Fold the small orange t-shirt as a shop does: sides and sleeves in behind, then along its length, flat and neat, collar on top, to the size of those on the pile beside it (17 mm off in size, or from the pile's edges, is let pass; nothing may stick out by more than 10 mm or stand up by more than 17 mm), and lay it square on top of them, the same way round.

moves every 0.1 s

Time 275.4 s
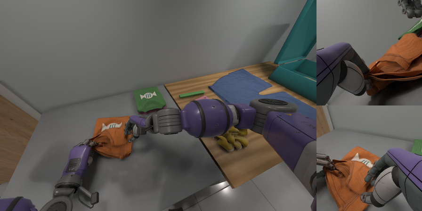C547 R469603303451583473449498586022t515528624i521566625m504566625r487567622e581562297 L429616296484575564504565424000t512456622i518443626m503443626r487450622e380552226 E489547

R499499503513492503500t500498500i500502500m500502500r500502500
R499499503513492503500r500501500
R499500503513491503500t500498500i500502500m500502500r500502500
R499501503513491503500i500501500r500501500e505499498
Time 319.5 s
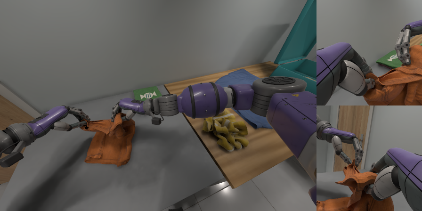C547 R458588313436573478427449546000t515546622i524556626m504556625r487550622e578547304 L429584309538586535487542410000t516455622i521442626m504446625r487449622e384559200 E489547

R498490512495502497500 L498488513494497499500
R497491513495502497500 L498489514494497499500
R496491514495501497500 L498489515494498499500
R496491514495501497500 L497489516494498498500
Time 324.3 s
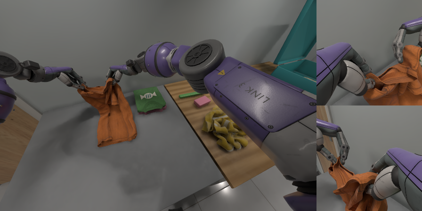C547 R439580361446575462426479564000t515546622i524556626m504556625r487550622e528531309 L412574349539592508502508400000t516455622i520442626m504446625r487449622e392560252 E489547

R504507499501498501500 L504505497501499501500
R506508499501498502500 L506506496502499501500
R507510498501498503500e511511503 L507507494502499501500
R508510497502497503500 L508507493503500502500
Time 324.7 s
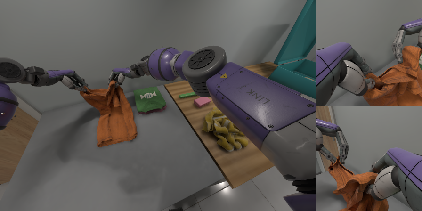C547 R442584360444573461425475561000t515546622i524556626m504556625r487550622e530533310 L415577347537592511504511401000t516455622i520442626m504446625r487449622e392561249 E489547

R507509496502497503500 L509507492503500502500
R507506495502497503500 L508504492503499502500
R507506493503497503500 L507505490502499501500
R507504491503496504500 L507503488503500501500
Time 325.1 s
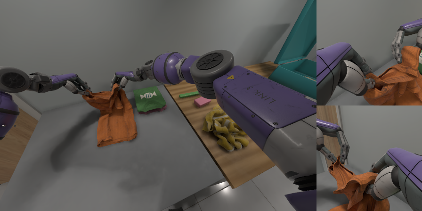C547 R445586357443572462423469556000t515546622i524556626m504556625r487550622e535536311 L419579343534593516504515401000t516455622i520442626m504446625r487449622e390564244 E489547

R507503488504496504500 L508502485504500502500
R508503485504496504500 L508502483505499502500
R509501483504496504500 L509502481505499502500
R509502482505495505500 L509502480505499502500
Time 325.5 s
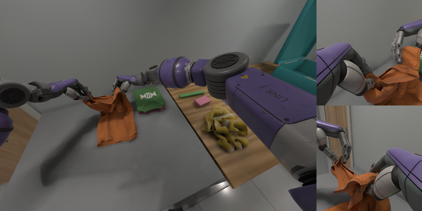C547 R448587351440571463422461549000t515546622i524556626m504556625r487550622e544537312 L422580336531592523505523403000t516455622i520442626m504446625r487449622e388565235 E489547

R509501482505495505500 L509501480505499503500
R509502482504495504500 L509502480505499503500
R509503483504495504500 L508503481505500502500
R508503484504496504500 L508504482505500502500
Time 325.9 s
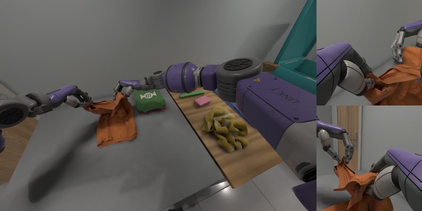C547 R452588343438570463422452541000t515546622i524556626m504556625r487550622e553540311 L426581328527591531505531405000t516455622i520442626m504446625r487449622e385565225 E489547

R507504486505496504500 L507505483505499502500
R507505487505497503500 L507506484505499502500
R506507486505497503500 L507509484505500502500
R506508487505497503500 L507510484505500502500
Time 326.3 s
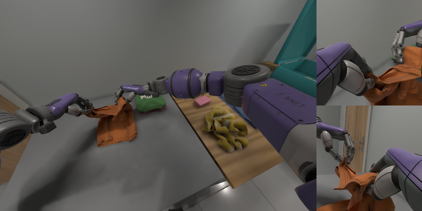C547 R454591337437569466423446533000t515546622i524556626m504556625r487550622e559544310 L429584321524589538504538408000t516455622i520441626m504446625r487449622e385566215 E489547

R506509488505497503500 L507512484505500502500e503503479
R506510488505497503500 L507513485505500502500e505506479
R506510488504498503500 L507514486505499502500e508510479
R506511489504498502500 L506515486505499502500e510513479
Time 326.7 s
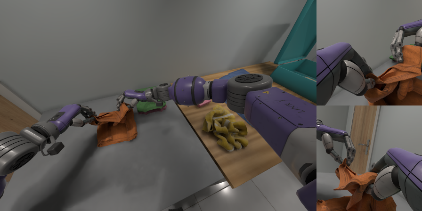C547 R457595333435569468424441527000t515546622i524556626m504556625r487550622e564549308 L431589316521587544504545411000t516455622i520441626m504446625r487449622e387569206 E489547

R505510490505497502500 L505514487505500502500
R504510490505497503500 L505514488505500502500
R504510491505498503500 L505514488505500503500
R504511490505498502500 L505515488505500502500
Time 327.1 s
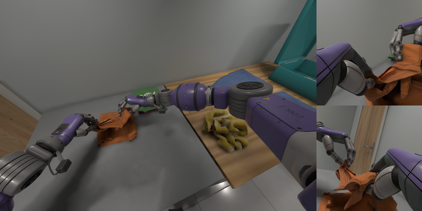C547 R459599328433569471426436519000t515546622i524556626m504556625r487550622e566553306 L434595310518584552502553415000t516455622i520441626m504446625r487449622e393574197 E489547

R504511490505498502500 L505516489505500502500
R504513490505499503500 L504518489506500502500
R504513491505499503500 L504517489506500502500
R504512491505498502500 L505517489505499502500
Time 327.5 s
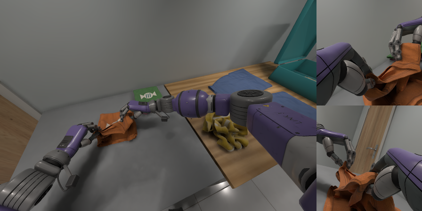C547 R460604324431568475428432514000t515546622i524556626m504556625r487550622e568559304 L435601306516580558501559419000t516455621i520441626m504446625r487449622e401580188 E489547

R503510492505498502500 L504516491504500502500
R503510493504499502500 L503514492504500501500
R502507496503499501500 L502510495503500501500
R501504498 L501506497
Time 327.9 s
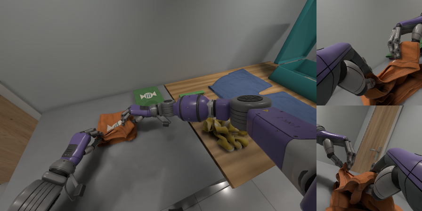C547 R461608322430568478429430507000t515546622i524556626m504556625r487550622e569562302 L437607303514576563499564423000t516455621i520441626m504446625r487449622e409584182 E489547

R500502499 L500503498
L500501499
hold
R501500500500500501500
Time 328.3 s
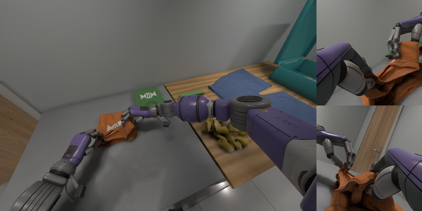C547 R461609321430568478429430507000t515546622i524556626m504556625r487550622e569563301 L437608303514576563499564423000t516455621i520441626m504446625r487449622e409584182 E489547

hold
L500500500501500500500
hold
hold
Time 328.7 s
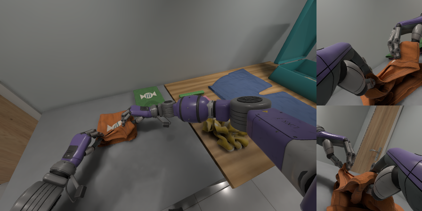C547 R461609321430568478430429507000t515546622i524556626m504556625r487550622e570563301 L437608303514576564499564423000t516455621i520441626m504446625r487449622e410584182 E489547

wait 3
R499500500501500500500 L499501500
R499502500502500500500 L499502500
R499504499503500500500 L498505500501500501500
R498505498503499501500 L498507500
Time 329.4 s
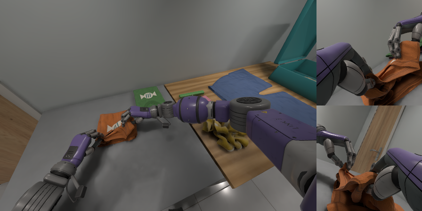C547 R461609321430568479430429506000t515546622i524556626m504556625r487550622e569564301 L436609303514576564499565424000t516455621i520441626m504446625r487449622e410584181 E489547

R498505498504499501500 L498507500502500500500
R498506498504500501500 L498507500
R498506498504500501500 L498507499501500501500
R499506499504499502500 L499507499
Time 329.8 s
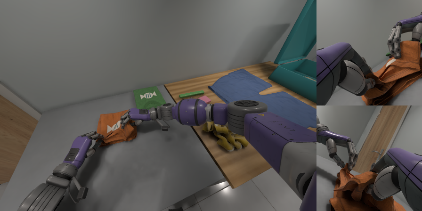C547 R460612320429568483431428500000t515546622i524556626m504556625r487550622e568566300 L435612303513574566498566425000t516455621i520441626m504446625r487449622e412585181 E489547

R500504499504499502500 L499506499
R500505498503499501500 L500505498
R501505497503500501500 L501505496
R501504497503500501500 L501504495
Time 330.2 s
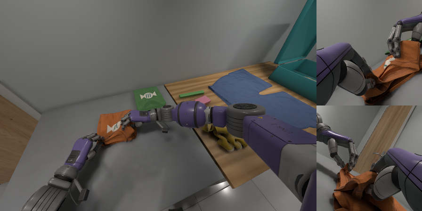C547 R460614320427567485433426496000t515546622i524556626m504556625r487550622e568568299 L435614302513574566498566425000t516455621i520441626m504446625r487449622e414586180 E489547

R502504497 L501504495
R501503497502499501500 L502503496
R501502498 L502503497
R501501499 L501502497m500508496
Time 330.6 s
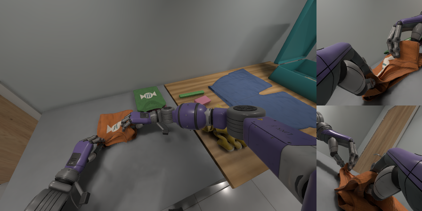C547 R460615319427567487433426493000t515546622i524556626m504556625r487550622e568569298 L436616300513574566498566425000t516455621i520441626m504446625r487449622e415586178 E489547

Rt503516493i496485494m501493497r500502500 L500501499t501484493i500516494m500505497r500498500
R499499500t501502499i497494498m500498499r500506500 L500499500t500499499i500507497m500500499r500494500
R498499500501500500500t501488502i498504499m500505500r500513501 L500499501t499511502i500499499m500494500r500490500
Rt501490503i499501500m500502500r500506500 L500499501t498511503i499500500m500496501r500494500
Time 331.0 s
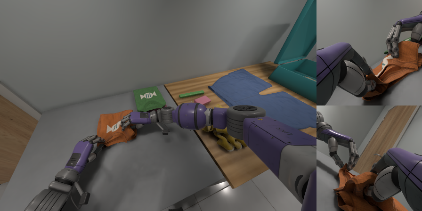C547 R460615318427567487433426493003t515540623i521558625m504558625r487559623e568569298 L436616300513574566498566425003t516461623i521442625m504442624r487442622e415586178 E489547

R499498499500500500500t501485502i499507499m501507499r500508499 L500499501t498514503i500495500m500492501r500493500
R499498500t500494501i500503500m500502500r500502499 L500498502t499507501i500496500m500496500r500497500
R499499500t500492500i500507500m500507500r500507500 Lt500506500i500495500m500495500r500495500
R498499500t500499500i500502501m500502501r500502500 L500499501t500501500i500498500m500499500r500498500
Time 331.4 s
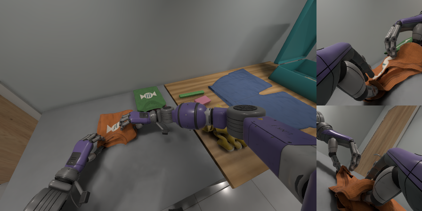C547 R460615318427567487433426493020t515529625i521564625m504564625r487564622e568569298 L436615300513574566498566425019t515471624i521436625m504436625r487436622e415586179 E489547

Rt500494500i500507500m500507500r500507500 L500499501t500503500i500496500m500496500r500495500
R499498500t500499500i500502500m500502500r500502500 L500498502t500502500i500498500m500498500r500497500
R499498499t500493500i500506500m500506500r500507500 Lt500504500i500495500m500495500r500495500
Rt500498500i500501500m500501500r500501500 L501499501t500502500i500498500m500498500r500498500
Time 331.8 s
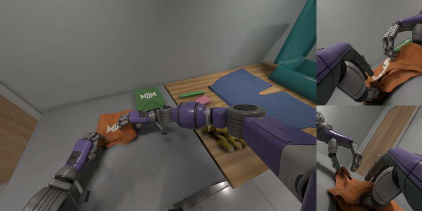C547 R459614318427567487433426493030t515525625i521569626m504569625r487570622e568569298 L436615301513574566498566425026t515474625i521432625m504432625r487432622e414586179 E489547

R501499500t500495500i500505500m500504500r500505500 L501499500t500503500i500497500m500497500r500498500
R503499501t500499500i500501500m500501500r500501500 L500498498r500499500
R506499501t500497500i500503500m500503500r500503500 L500498496i500498500m500498500r500498500
R509500501 L500497494t501502500i500498500m500498500r500498500
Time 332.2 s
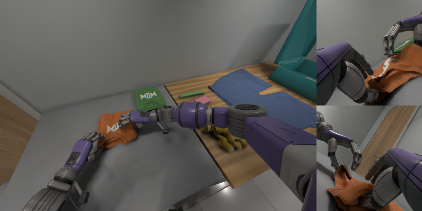C547 R461613319427567487433426493035t515522625i521572626m504572625r487573622e569568298 L436614300513574566498566425031t514476624i521430625m504430625r487430622e415586178 E489547

R510499501t500497500i500503500m500503500r500502500 L500496494
R511499501i500501500 L499496494t500502500i500498500m500498500r500498500
R511498501i500501500r500501500 L499496494i500499500m500499500
R511498501 L498496494t500502500i500499500m500499500
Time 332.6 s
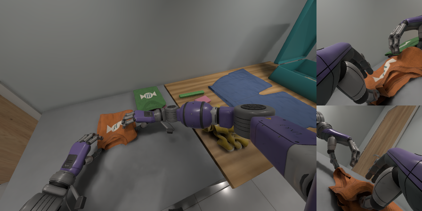C547 R465613319427567487433426493039t515520625i521574626m504574625r487574622e573567297 L436612297513574566498566425034t515478624i521428625m504428625r487428622e414584176 E489547

R510498501 L497495495t500501500
R510499501 L496494495t500501500i500499500m500499500r500499500
R509498501 L496494495500499501500t500501500
R510498502 L495493495501499502500i500499500m500499500r500499500
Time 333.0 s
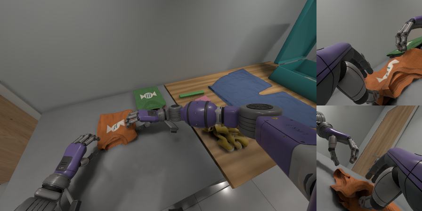C547 R470612319427567487433426493039t515520625i521574626m504574625r487574622e577566297 L434609295512574566498566425037t515479624i521427625m504427625r487427622e414581173 E489547

R510497502 L495493495501499503500t500501500i500499500m500499500
R510497501 L494493495500499503500t500501500i500499500m500499500r500499500
R509496501 L494493495500499503500t500501500
R509496500 L494493495500499503500
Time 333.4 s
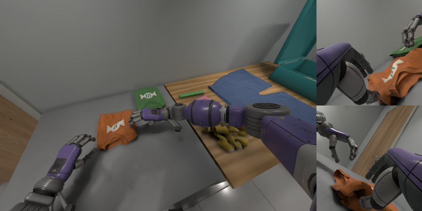C547 R474611320427567487433426493039t515520625i521574626m504574625r487574622e580565296 L432607293508574566496567426038t515480624i521426625m504426625r487426622e413579171 E489547

R510495498500501499500 L494493495500499503500
R510494496500503498500 L494493496500499503500
R511493495500506497500 L494493497499499502500
R512492494501509495500 L492494498497499501500
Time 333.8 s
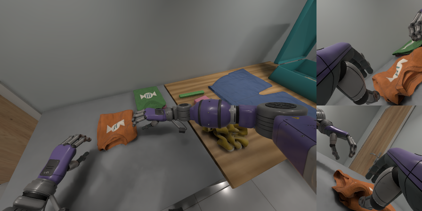C547 R479608318429570492430428497039t515520625i521574626m504574625r487574622e586562294 L429603291504576565495566425039t515480624i521426625m504426625r487426622e412576169 E489547

R512490492501511494500 L491493501496500500500
R512489491501512494500 L490492502495500500500
R511490492500513494500 L490493503495500500500
R510491492500512493500 L490494504496500500500
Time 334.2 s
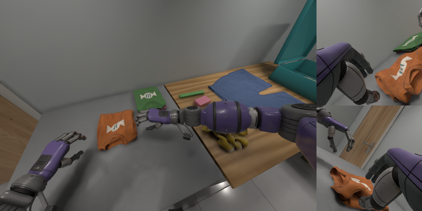C547 R483604316434575504425434508039t515520625i521574626m504574625r487574622e597558289 L425601292504579561495561421039t515480624i521426625m504426625r487426622e404570171 E489547

R510491492501511494500 L490494505496500501500
R508493493501510495500 L492495504496500501500
R506495495500508496500 L494496503497500500500
R503496497500505497500 L496497502
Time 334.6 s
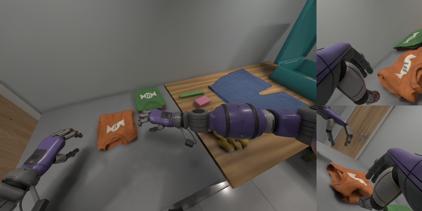C547 R487601313443581514422441520039t515520625i521574626m504574625r487574622e602555285 L421599293504583556495556417039t515480624i521426625m504426625r487426622e398565175 E489547

hold
hold
hold
Rt505502500i500504500m500501500
R500500500t528514498i501523499m500512502r500505501
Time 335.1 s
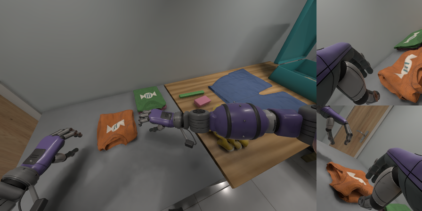C547 R487601313443581515422441521040t516520625i521575626m504574625r487574622e603555285 L421598293504583556495556417039t515480624i521426625m504426625r487426622e397565175 E489547

Rt548536486i503546490m500532502r499525501
Rt547555469i505555478m500563487r497545494
Rt521563457i504541476m501562477r496556480
Rt495551462i503522482m501536482r497543477
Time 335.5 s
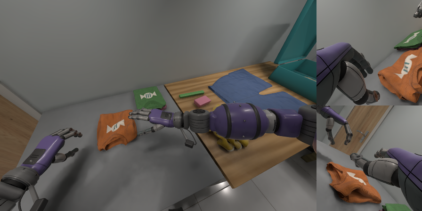C547 R488601313443581515422441521041t572583588i526636604m504643612r483629611e603555285 L421598293504583556495556417039t515480624i521426625m504426625r487426622e397565175 E489547

Rt485531477i501511490m501512490
Rt489512491i501505495m500507493r499508492
Rt493504499r500503496
R499501500
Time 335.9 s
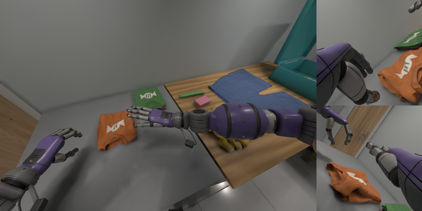C547 R487601313443581515422441521029t557603574i527643597m505653603r483644598e603555285 L421598293504583556495556418039t515480624i521426625m504426625r487426622e397565175 E489547

R497502500500502499500t495501501
R493505500499504498500t498501500
R489508499499505497500t501500500
R485510499499506497500t501500500
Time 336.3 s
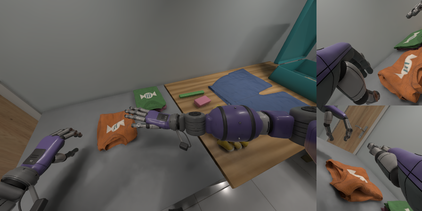C547 R484604313447583517421444526029t555604574i527643597m504653602r483645598e600557286 L421598293504583556495556417039t515480624i521426625m504426625r487426622e397565175 E489547

R483512499498507496500t501500500
R482514499498508495500t501500500
R482515499498509495500t499500500
R483516499499508496500t499500500
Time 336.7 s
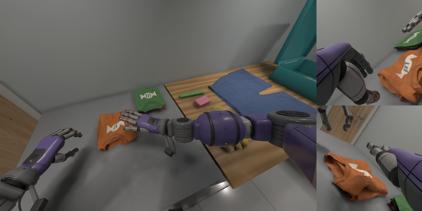C547 R478609313454586520421450536029t557604574i527643597m504653602r483645598e592565288 L421598293504583556495556417039t515480624i521426625m504426625r487426622e397565175 E489547

R485516499499507496500t497501500
R487516499499506497500t501500500
R491515499499504498500t500501500
R495514500500502499500t502499500
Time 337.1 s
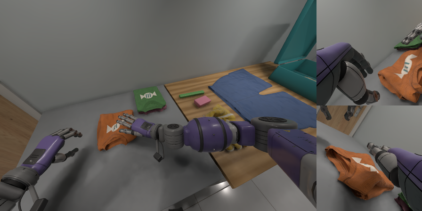C547 R472616313460589522423454543029t556604574i527643597m504653602r483645598e585572288 L421598293504583556495556417039t515480624i521426625m504426625r487426622e397565175 E489547

R498514500500501499500
R500514500t499500500
R500514500t499500500
R500514500
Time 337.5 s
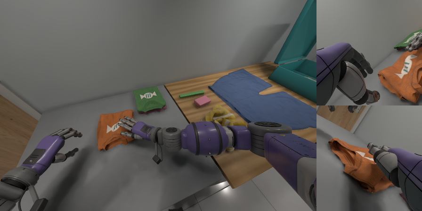C547 R472622313461589522423455544029t555604574i527643597m504653602r483645598e583575286 L421598293504583556495556417039t515480624i521426625m504426625r487426622e397565175 E489547

R500513499
R500511500
R500510500
R500509501
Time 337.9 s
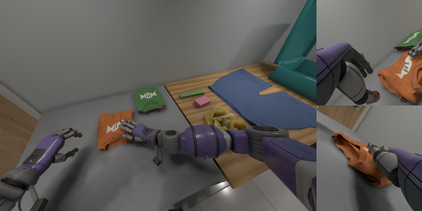C547 R472628313461589522423455544029t555604574i527643597m504653602r483645598e583578284 L421598293504583556495556417039t515480624i521426625m504426625r487426622e397565175 E489547

R500508500
R500506500
R500505500
R500505500
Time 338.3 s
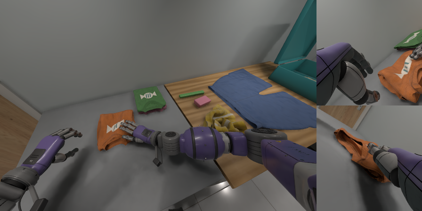C547 R472630313461589522422455544029t555604574i527643597m504653602r483645598e582580283 L421598293504583556495556417039t515480624i521426625m504426625r487426622e397565175 E489547

R500505500
R500505500
R500503500
R500502500
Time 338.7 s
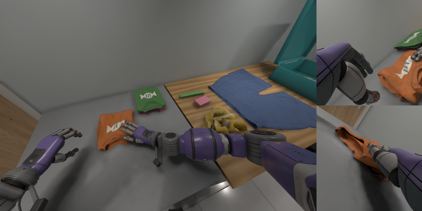C547 R472632313461589522423455544029t555604574i527643597m504653602r483645597e582581282 L421598293504583556495556417039t515480624i521426625m504426625r487426622e397565175 E489547

hold
R500501500
hold
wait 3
R500501500
